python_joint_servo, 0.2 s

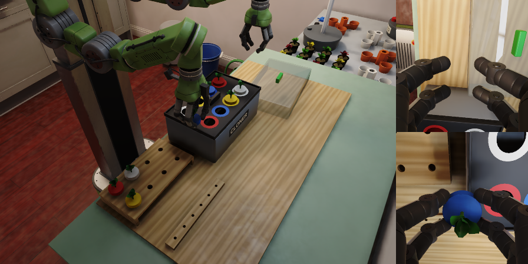R joints -8 0 62 55 110 158 29, 534 -135 187, 0 -1 -100, 0 100 -1, 25, tips 19 -20 146, 18 21 147, -18 20 146, -18 -20 146. L joints 15 -11 83 40 120 148 -71, 502 311 199, 0 0 -100, 100 8 0, 25, tips 19 20 146, 18 -20 146, -18 -21 146, -18 21 146. Torso joints 813. Base. Camera 934 -642 774, -43 56 -71, 82 58 -3
right.servo_j([-0.141, 0.007, 1.078, 0.952, 1.927, 2.764, 0.501])
right.gripper.move(0.025)
right.move_thumb(0.019, -0.020, 0.146)
right.move_index(0.018, 0.021, 0.147)
right.move_middle(-0.018, 0.020, 0.146)
right.move_ring(-0.018, -0.020, 0.146)
left.servo_j([0.264, -0.190, 1.450, 0.706, 2.089, 2.584, -1.233])
left.gripper.move(0.025)
left.move_thumb(0.019, 0.020, 0.146)
left.move_index(0.018, -0.020, 0.146)
left.move_middle(-0.018, -0.021, 0.146)
left.move_ring(-0.018, 0.021, 0.146)
torso.move(0.813)
base.move(0.000, 0.000, 0.000)

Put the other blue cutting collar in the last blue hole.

right.servo_j([-0.251, 0.108, 1.001, 0.933, 1.918, 2.781, 0.599])
right.gripper.move(0.010)
right.move_thumb(0.018, -0.013, 0.144)
right.move_index(0.018, 0.011, 0.143)
right.move_middle(-0.018, 0.011, 0.143)
right.move_ring(-0.018, -0.012, 0.143)
left.move_index(0.018, -0.021, 0.146)
